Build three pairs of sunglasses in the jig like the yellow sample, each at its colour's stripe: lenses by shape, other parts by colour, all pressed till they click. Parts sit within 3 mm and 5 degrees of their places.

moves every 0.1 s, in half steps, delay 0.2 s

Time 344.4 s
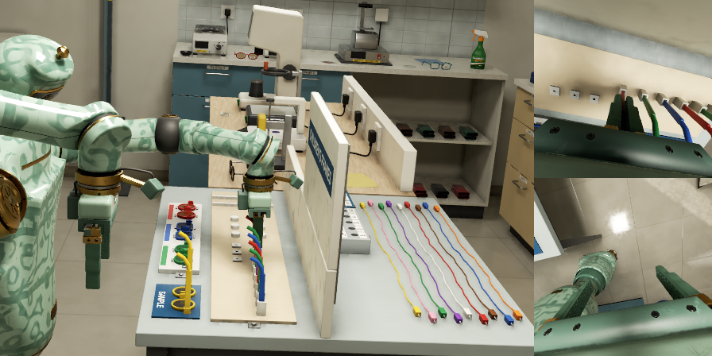C517 R444637569500600500507500400110e375570546 L506676711503600501506500400007e450627759

L468482580
L460494604
L457498610
L457500610
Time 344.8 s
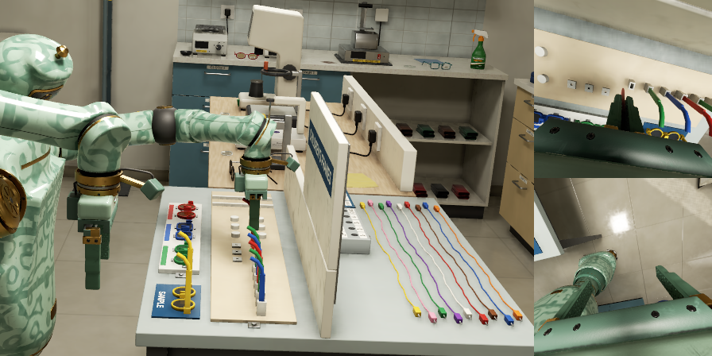C517 R444637568500600501507501400110e376570546 L501668721503600500506500400007e443624769

L455500610
L455500612
L457500612500500502500
L457500610
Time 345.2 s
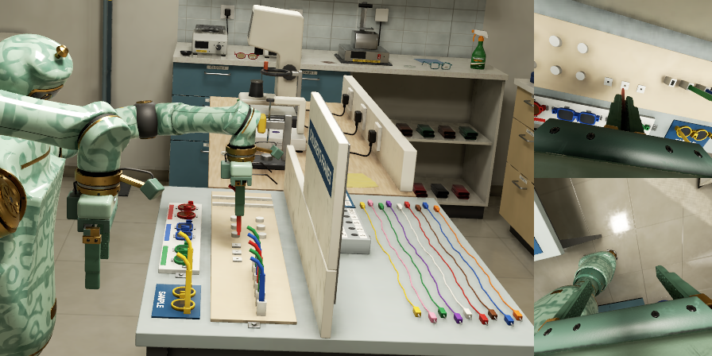C517 R444637568500600501507501400110e375570546 L492668744503600500506500400007e428625783

L457500610500500502500
L457500610
L457498610
L457500610
